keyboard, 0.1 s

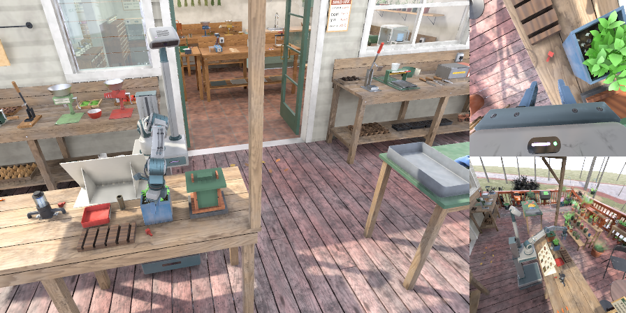R -379 850 1006, -20 98 3, 13 0 99, 42. Base. Camera 1034, -1 51 86, 100 3 0

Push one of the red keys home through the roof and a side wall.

> a9 f16 w2 e5 j1
